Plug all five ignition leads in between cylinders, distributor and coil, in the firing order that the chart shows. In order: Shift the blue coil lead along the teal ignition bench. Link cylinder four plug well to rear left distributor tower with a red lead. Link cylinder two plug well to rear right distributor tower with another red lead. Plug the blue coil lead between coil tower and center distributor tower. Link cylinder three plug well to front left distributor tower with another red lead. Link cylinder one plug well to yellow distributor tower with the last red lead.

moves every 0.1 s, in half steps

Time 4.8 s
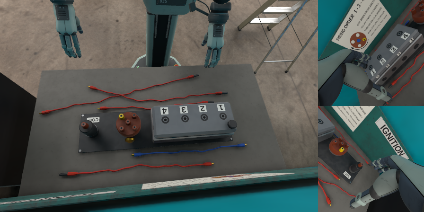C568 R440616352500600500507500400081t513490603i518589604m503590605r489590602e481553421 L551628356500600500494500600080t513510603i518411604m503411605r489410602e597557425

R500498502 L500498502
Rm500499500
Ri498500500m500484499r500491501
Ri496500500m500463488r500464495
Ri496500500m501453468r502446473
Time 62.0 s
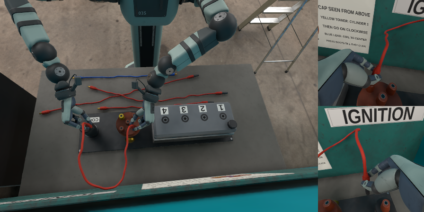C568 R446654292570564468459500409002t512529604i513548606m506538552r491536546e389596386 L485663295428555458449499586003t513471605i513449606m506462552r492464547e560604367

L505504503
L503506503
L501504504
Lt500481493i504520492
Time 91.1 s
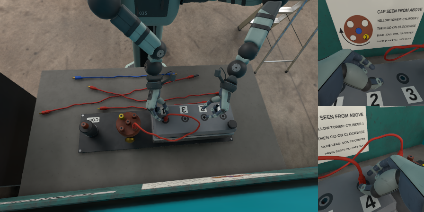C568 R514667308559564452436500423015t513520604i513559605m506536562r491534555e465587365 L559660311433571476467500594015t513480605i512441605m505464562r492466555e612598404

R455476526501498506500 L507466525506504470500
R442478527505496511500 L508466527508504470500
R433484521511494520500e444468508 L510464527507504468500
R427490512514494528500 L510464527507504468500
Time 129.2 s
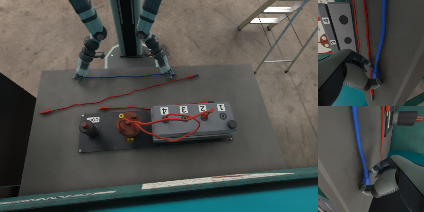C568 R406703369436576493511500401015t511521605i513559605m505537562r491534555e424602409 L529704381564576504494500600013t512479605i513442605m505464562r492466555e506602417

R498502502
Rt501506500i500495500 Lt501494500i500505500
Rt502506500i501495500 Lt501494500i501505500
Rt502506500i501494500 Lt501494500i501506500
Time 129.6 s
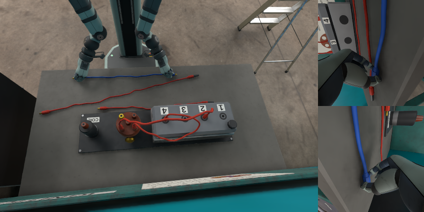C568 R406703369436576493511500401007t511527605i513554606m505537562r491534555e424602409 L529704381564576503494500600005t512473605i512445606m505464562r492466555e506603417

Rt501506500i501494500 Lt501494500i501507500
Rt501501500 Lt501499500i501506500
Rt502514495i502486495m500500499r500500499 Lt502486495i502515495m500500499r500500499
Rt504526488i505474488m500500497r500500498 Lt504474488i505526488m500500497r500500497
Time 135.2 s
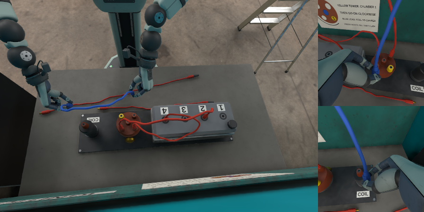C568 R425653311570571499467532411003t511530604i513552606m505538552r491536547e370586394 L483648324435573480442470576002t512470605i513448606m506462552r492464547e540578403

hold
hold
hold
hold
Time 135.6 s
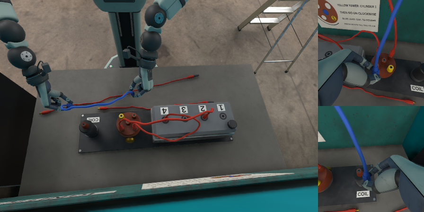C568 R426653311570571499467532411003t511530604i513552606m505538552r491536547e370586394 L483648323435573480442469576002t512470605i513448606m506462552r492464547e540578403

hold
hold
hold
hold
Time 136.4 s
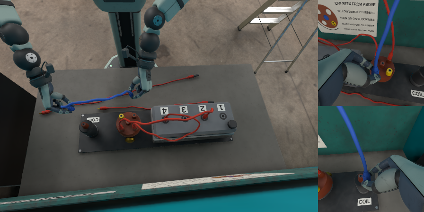C568 R428654307570570490466522408003t511530604i513552606m505538552r491536547e370588393 L482649322436571472442479579002t512470605i513448606m506462552r492464547e539579402

R530518461465500497500t503516495 L490518482466500495500
R530518459466500495500 L490518482465500497500
R524514468473500498500 L493514485471500498500
R516506480481502498500 L496508493481500498500
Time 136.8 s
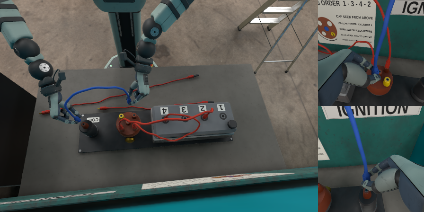C568 R434658298572565476467502406003t512529605i513552606m505538552r491536547e373595388 L480653317438565457442498581002t512470605i513448606m506462552r492464547e538583399

R509500494 L500502500
R502500502496500499500 L501500504
hold
hold
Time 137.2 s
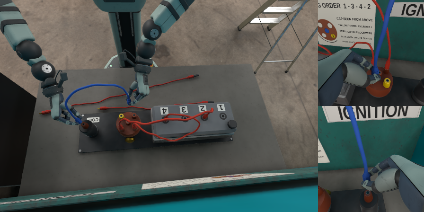C568 R434658298572564474466500406003t512529605i513552606m505538552r491536547e373596387 L480653317438565456442500581002t512470605i513448606m506462552r492464547e538584398

hold
hold
R503502503
R503508505
R503512505
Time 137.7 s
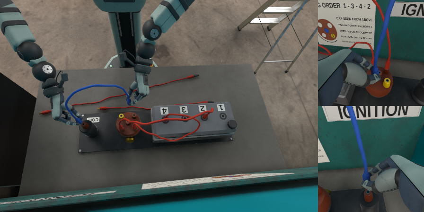C568 R434659298572564474466500406003t512529605i513552606m505538552r491536547e373597387 L480653317438565456442500581002t512470605i513448606m506462552r492464547e538584398

R503514505
R501514506
R501512506
R501510504
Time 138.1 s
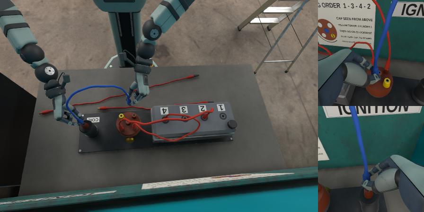C568 R435662298572564474466500406003t512529605i513552606m505538552r491536547e373598386 L480653317438565456442500581002t512470605i513448606m506462552r492464547e538584398

R503510503
R500510502
R498508500
R498506500
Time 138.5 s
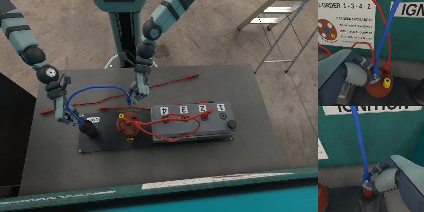C568 R434665298572564474466500406003t512529605i513552606m505538552r491536547e374599386 L480653317438565456442500581002t512470605i513448606m506462552r492464547e538584398

R500504502
R502504502
R503504503 Lt503482493
Rt502519493i504481492
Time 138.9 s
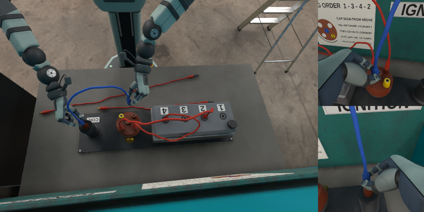C568 R434665298572564474466499406003t513529605i513552606m505538552r491536547e374600386 L480653317438565456442500581002t512470605i513448606m506462552r492464547e538584398

Rt502522491i504477490
R500502502t502525489i503474488
Rt503529486i501472485
Rt504532484i503470483
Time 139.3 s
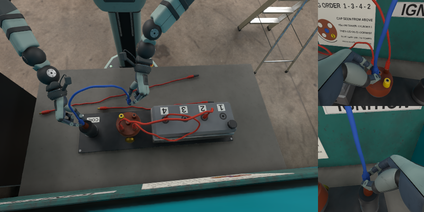C568 R434665298572564474466500406003t512529605i514551606m505538552r491536547e374600386 L480653317438565456442500581002t512470605i513448606m506462552r492464547e538584398

Rt505534481i505467480
hold
hold
hold
hold
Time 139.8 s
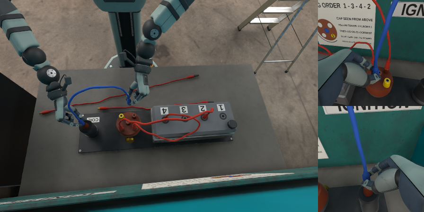C568 R434665298572564474466500406002t512530604i514551605m505538552r491536547e374600386 L480653317438565456442500581002t512470605i513448606m506462552r492464547e538584398

R500504502
R501506504
R501512504
R501520506
R501524506
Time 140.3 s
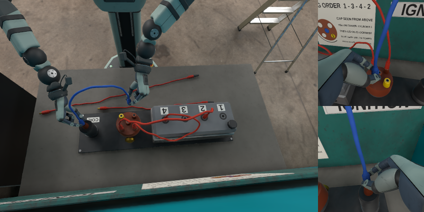C568 R435666298573564474466499406002t512530604i514551606m505538552r491536547e374601385 L480653317438565456442500581002t512470605i513448606m506462552r492464547e538584398

R499528506502500502500
R500532508
R500538508
R500544510
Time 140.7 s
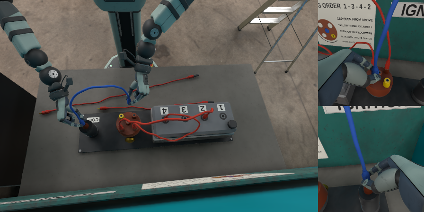C568 R435668298573562472466498406002t514531604i514552606m505538552r491536547e374602385 L480653317438564456442500581002t512470605i513448606m506462552r492464547e538584398

R500550510
hold
R502542510
hold
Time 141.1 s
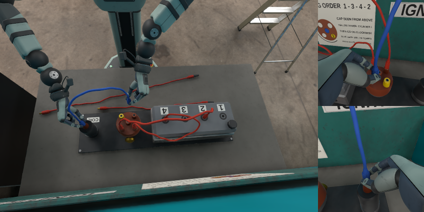C568 R434669299573562472466498406001t515532604i515553606m505538552r491536547e374603384 L480653317438565456442500581002t512470605i513448606m506462552r492464547e537584398

hold
R502542510
R502544510
hold
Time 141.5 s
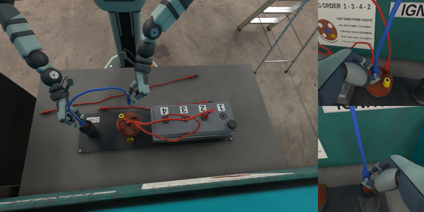C568 R434669299573562471466497406001t516532604i515553606m505538552r491536547e374604384 L480653318438565456442500581002t512470605i513448606m506462552r492464547e537584398

R504540509
R503516503
R502492500
R502488500
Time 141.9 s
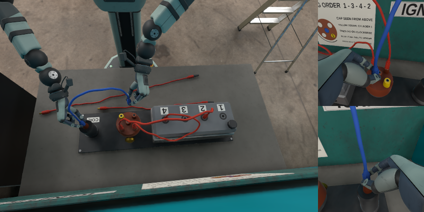C568 R434668298572564474466500406002t513531604i514552606m505538552r491536547e374602385 L480653317438565456442500581002t512470605i513448606m506462552r492464547e538584398

hold
R500494502t505533482i506467481 L501496504498500500500
hold
Rt506530484i506469484
Rt506533481i506467481
Rt505526488i505474488
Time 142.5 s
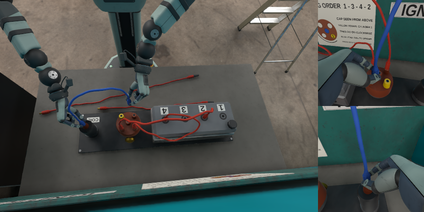C568 R435668298572564474466500406003t512530604i513552606m505538552r491536547e374601385 L480653317438564455442500581002t512470605i513448606m506462552r492464547e538584398

Rt501509497i501490497
Rt500499500i500501500
hold
Ri500501500
Rt501500500
Rt501498500i500502500
Rt501493499i500506499m500499502r500499502
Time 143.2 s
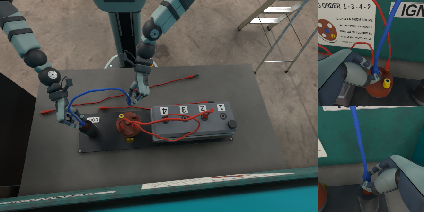C568 R434668298572564474466500406007t512527605i513554606m505538552r491536547e374601385 L480653317438564455442500581002t512470605i513448606m506462552r492464547e538584398

Rt501491499m500500504r500499504
Rt501494500i500503500m500498506r500499504
Rt500498500m500499506r500499505
Ri500499500m500499506r500499504
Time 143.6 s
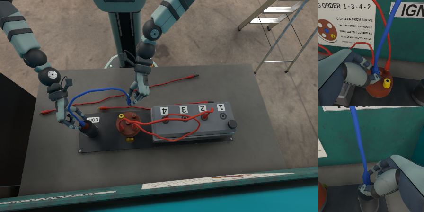C568 R434667298572564474466500406016t513520604i513559605m505536558r491534552e374601385 L480653317438564455442500581002t512470605i513448606m506462552r492464547e538584398

Rt500501500r500499504
R499496504r500500502 L500498500500496500500
R493492506 L500500498500492500500
R483486508 L499500494500484500500
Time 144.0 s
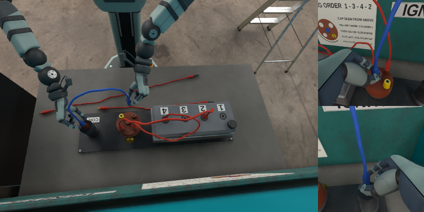C568 R434667298572564474466500406015t513520604i513558605m505536562r491534555e374601385 L480653316439564454440500580002t512470605i513448606m506462552r492464547e536584398

R472482512 L498500490500478500500
R464476512500496500500 L495500489500472500500
R459476509500490500500 L495502489500470500500
R459480501500480500500 L497502486498470500500
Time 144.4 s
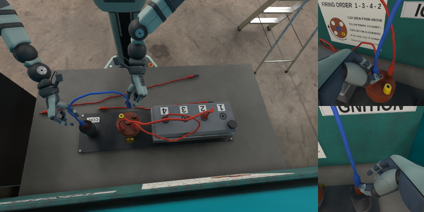C568 R427663300573564477469500405015t513521604i513558605m505536562r491534555e368598389 L479654313448564444426500568002t512470605i513448606m506462552r492464547e527585394

R464488494500474500500 L497502486498470500500t501483493
R471490488498468500500 L496504482500474500500
R474492485498464500500 L497506476500478500500
R478492484500466500500 L498510470500486500500t502482494
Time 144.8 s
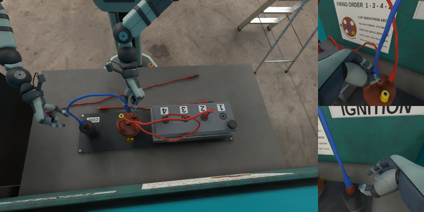C568 R420661298576564493491500400015t513521604i513558605m505536562r491534555e367602389 L479655309459564435415500553002t511470605i513448606m506462552r492464547e516589391

R482494485500470500500 L495512468500492498500
R488494490500476500500 L496510474
R491496498500484500500 L499506484
L503502493
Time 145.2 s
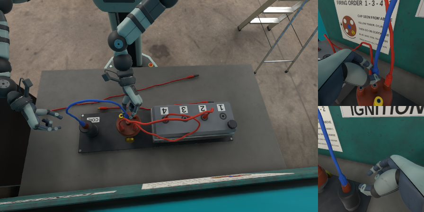C568 R416660295577564506508500400015t513521604i513558605m505536562r491534555e370608386 L478657303462565434413500550002t511470605i513448606m506462552r492464547e511593389

R501496504498498500500
hold
hold
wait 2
R503498503
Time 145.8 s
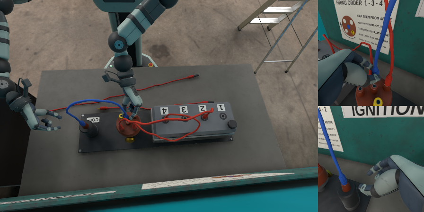C568 R416660295576564507509499400015t513521604i513558605m505536562r491534555e370608386 L478658302462565434413500550002t511470605i513448606m506462552r492464547e511594389

R503498505
hold
hold
Lt503482493
R503496503
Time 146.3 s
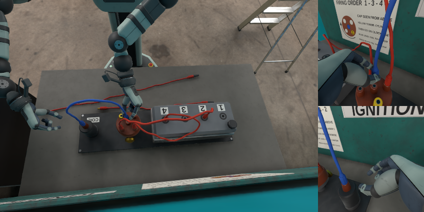C568 R416660296576564507509499400015t513521604i513558605m505536562r491534555e370608386 L478658302462565434413500550002t511470605i513448606m506462552r492464547e511594389

L501500504
L501504504
L499510504
L499512504
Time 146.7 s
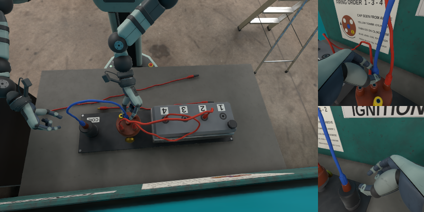C568 R417660296576564507509499400015t513521604i513558605m505536562r491534555e370608386 L478659302462565434413500550002t512470605i513448606m506462552r492464547e511594389

L499512504
L499510504
L499510504
L501510504
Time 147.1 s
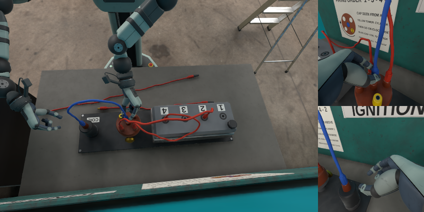C568 R417660296576564507509499400015t513521604i513558605m505536562r491534555e370608386 L477661303462565434413500550002t512470605i513448606m506462552r492464547e510596389

L503510503
L505508503
L505506503
L505504503
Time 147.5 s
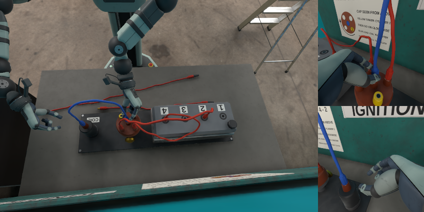C568 R417660296576564507509499400015t513521604i513558605m505536562r491534555e370608386 L477663303462565434413500550002t512470605i513448606m506462552r492464547e510597388

L505504503
L502506502
L500506502
Lt503481493i503519493
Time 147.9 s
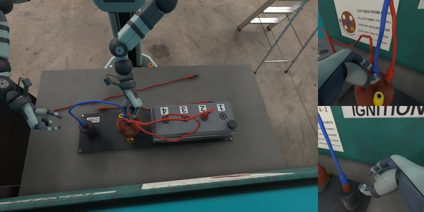C568 R417660296576564507509499400015t513521604i513558605m505536562r491534555e370608386 L478664303462564433413501550002t512470605i513448606m506462552r492464547e510598388

Lt503477490i504523490
Lt504474488i505526488
Lt504471486i506529486
Lt504469484i505532483
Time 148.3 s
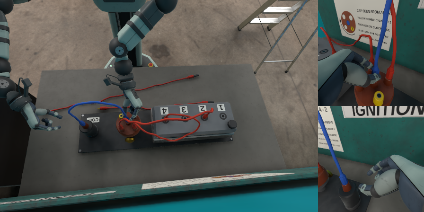C568 R417660296577564507509499400015t513521604i513558605m505536562r491534555e370608386 L477664303462564433413501550001t513469605i514448606m506462552r492464547e510598388

Lt505466481i507534480
Li507534481
L498504502
L498508502
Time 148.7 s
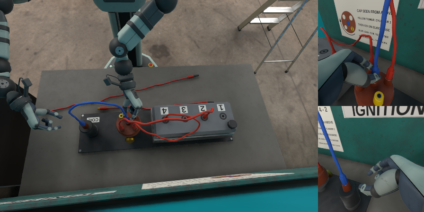C568 R417660296576564507509499400015t513521604i513558605m505536562r491534555e370608386 L478664302462564433413501549001t513469605i513448606m506462552r492464547e510598388

L497514505
L497522505
L497528505
L497528505
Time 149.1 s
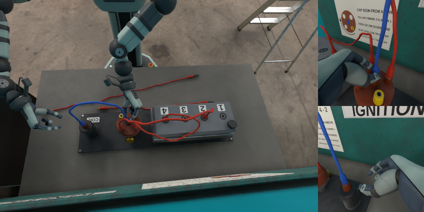C568 R417660296576564507509499400015t513521604i513558605m505536562r491534555e370608386 L477666302463564432413501549001t514469604i513448606m506462552r492464547e509599387

L495534507
L495538507
L493544508
L492540508
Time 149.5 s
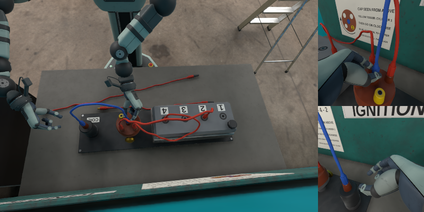C568 R417660296576564507509499400015t513521604i513558605m505536562r491534555e370608386 L478668303463562431413502549001t517468604i514447606m506462552r492464547e509601387

hold
hold
R502502498
hold
hold
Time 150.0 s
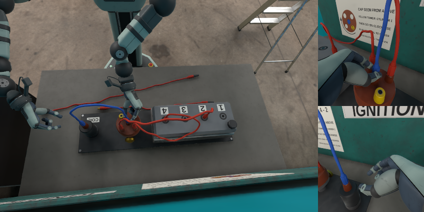C568 R417660296576564507509499400015t513521604i513558605m505536562r491534555e370609385 L478668303463562431413502549001t517468604i514447606m506462552r492464547e509601387

L497512503
L500492502
L500492502
hold
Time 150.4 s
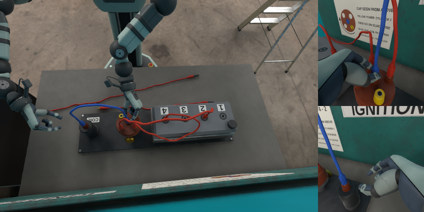C568 R416661295576564507509500400015t513521604i513558605m505536562r491534555e370609386 L478667302463565433413501550001t514469604i513448606m506462552r492464547e510599387

L499496504
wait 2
L501496504
hold
L501494504
hold
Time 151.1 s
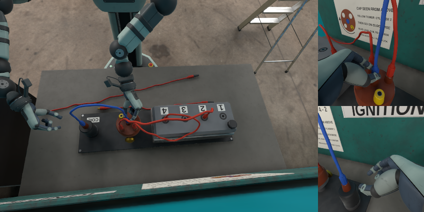C568 R417660295576564507509500400015t513521604i513558605m505536562r491534555e370608386 L478667302463565434413500550001t513468604i513447606m506462552r492464547e510599388

Lt506467481
hold
L501498504
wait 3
Lt505471485i506530485
Lt502487496i502514496
Rt501510498i501490498m500500499r500500499 Lt500501500i500499500
Rt500501500i500499500m500501500r500500501
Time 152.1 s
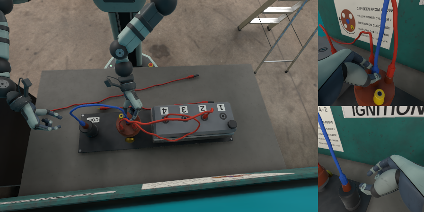C568 R417660296576564507509499400008t513525603i513554604m505536562r491534555e370608386 L478667302462565434413500550003t514470605i512445606m506462552r492464547e510599388

Rt500506499i500495499r501500500
Rt501515495i502485495m500500498r500500498 L503498503t500501500i500501500
Rt500497501i500502501m500500501r500499500 Lt500502500i500499500
Rt499494502i499506502r500500501 Lt500508499i500496499m500500502r500501502
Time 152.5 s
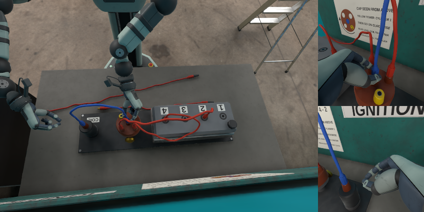C568 R416660296577564507509499400001t513530603i514549604m506537561r492533555e370608386 L477667303462565434413500550006t513472605i512444606m506462552r492464547e510599388

Rt499490503 Lt500507500m500501504r500501504
Li500498499m500500505r500501504
Lt499502500i500501500m500500505r500501505
Li500503500m500500505r500501505
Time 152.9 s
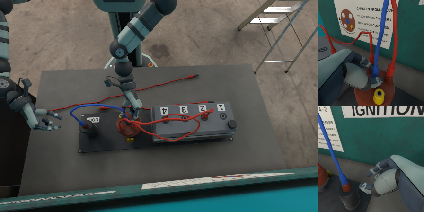C568 R416660296577564507509499400011t513523605i513556605m506537563r492534556e370608386 L477667303462565434413500550013t513478604i512441605m506463558r492466552e510599388

Lm500500502
R501500506501500504500 L503496505m499500502
R502502510500500508500 L504492509m499500502r500500501
R503506516497500515500 L511484520
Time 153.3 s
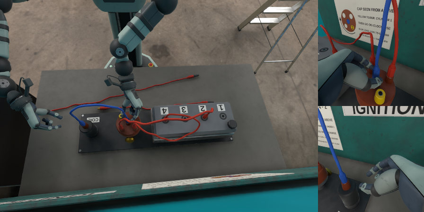C568 R416661296574567507509500400011t513523605i513556605m506537563r492534556e370607386 L478666303462565434413500550012t513478604i512443605m505463561r492466555e510598388

R503512522497500523500 L517478531
R502516526498500527500 L528478543502502498500i500501500m500500501
R500516529498500529500 L534484552506506490500
R500518529499500531500 L539498555511510483500
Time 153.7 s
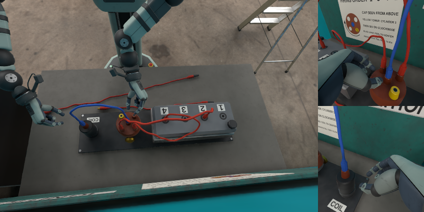C568 R416665301560580505509500400011t513523605i513556605m506537563r492534556e371599388 L483662312463568436415503552011t513478604i513444605m505463562r492466555e516592390

R500518527499500531500 L538510553515512476500
R500520527497500531500 L540518553519514473500
R500520527496500529500 L538520551520516471500
R502518526498500529500 L538522553520516469500
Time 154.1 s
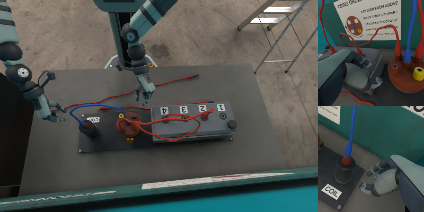C568 R414670306541591503509500400011t513523605i513556605m506537563r492534556e374591389 L492667323472582450422511562011t513478604i513444605m505463562r492466555e521587393

R502518526499500531500 L538522553520516469500
R500520527499500531500 L540524553520516471500
R502520528497500531500 L538524551518516471500
R502520528496500529500 L538524551518516471500
